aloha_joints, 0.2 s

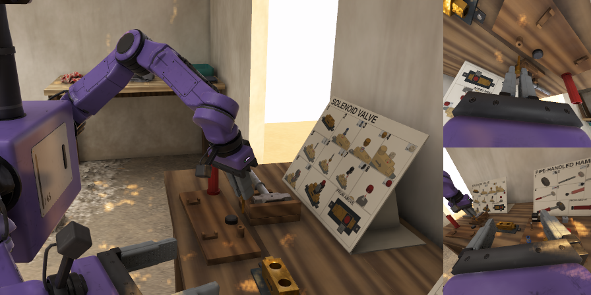R joints 22 8 -123 129 31 129 -79, 430 -414 1030, 86 50 -7, 50 -87 -2, 94. L joints 134 -3 53 81 93 89 -101, 539 -3 946, 30 25 -92, -65 76 0, 12. Torso joints 627. Base. Camera 456 -832 1329, 4 95 -32, 100 -4 0
[2.330, -0.045, 0.932, 1.407, 1.625, 1.556, -1.758, 0.13, 0.380, 0.146, -2.149, 2.246, 0.538, 2.250, -1.380, 1.00, 0.627, 0.000, 0.000, 0.000]

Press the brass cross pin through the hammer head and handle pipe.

[2.324, 0.039, 0.881, 1.367, 1.611, 1.555, -1.880, 0.00, 0.380, 0.146, -2.150, 2.247, 0.537, 2.250, -1.379, 1.00, 0.627, 0.000, 0.000, 0.000]
